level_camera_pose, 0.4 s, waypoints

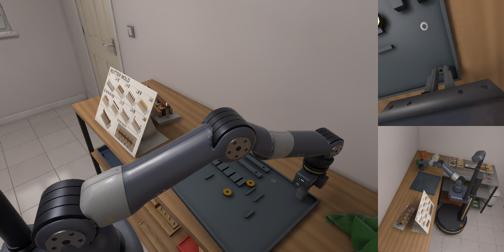R 383 612 477, 0 100 0, 81 0 58, 15. Base. Camera 649, 0 57 82, 100 0 0
R596653369500600500581500558015 B500500500

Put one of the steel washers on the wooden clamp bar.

R572640397500600500574500568012
